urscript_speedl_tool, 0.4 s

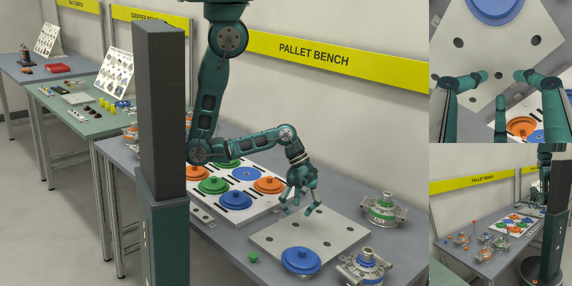R 277 684 1029, 0 100 1, -79 -1 61, 50, tips 0 -33 152, 29 17 152, -29 17 152. Base. Camera 764, 1 41 91, 100 -2 0

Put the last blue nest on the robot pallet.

speedl(in_tool([0.183, -0.134, 0.003, 0.00, 0.00, 0.62]), a=5)
rq_move(169)
set_thumb([0.000, 0.000, 0.000])
set_index([0.000, 0.000, 0.000])
set_middle([0.000, 0.000, 0.000])
set_base([0.000, 0.000, 0.000])
